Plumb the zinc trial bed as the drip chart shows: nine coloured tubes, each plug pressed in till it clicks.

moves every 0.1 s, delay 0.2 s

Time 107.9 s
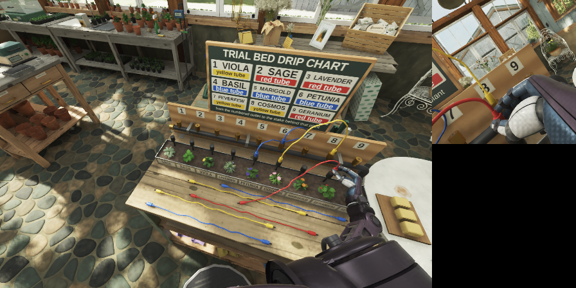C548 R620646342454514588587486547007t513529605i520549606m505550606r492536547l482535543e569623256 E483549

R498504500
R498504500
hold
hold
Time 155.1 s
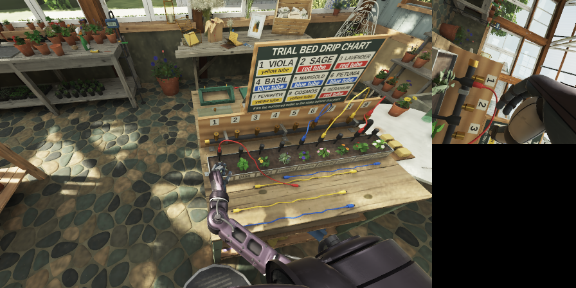C548 R511641338561527575434465566023t513521604i520557605m505557605r491534555l482533550e552629250 E483549

R538501496497507519500
R542502499496507519500e528490491
R544502501495506518500
R546502503493506518500
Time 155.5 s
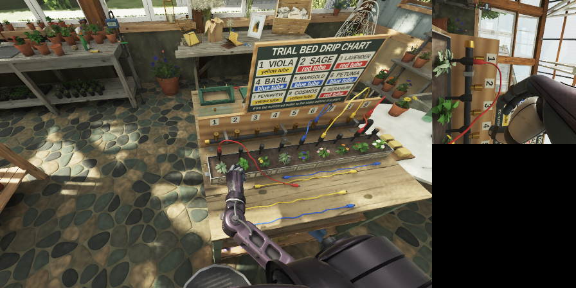C548 R524641336559543569450452572023t513521604i520557605m505557605r491534555l482533550e560627244 E483549

R548503504491506518500
R549504506490506517500
R549504507490506516500e537477504
R550504508489506516500e538474508
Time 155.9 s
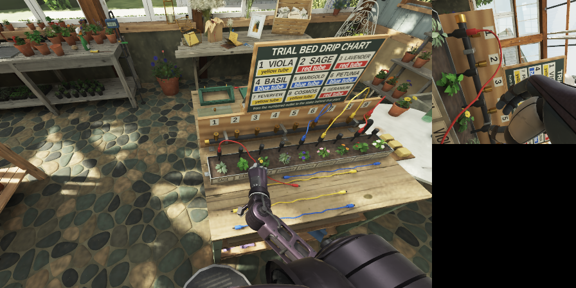C548 R542643336550563559469449580023t513521604i520557605m505557605r491534555l482533550e572622241 E483549

R549506509488506515500e537471510
R547507509487507515500
R545508509486507514500
R543510509485507513500
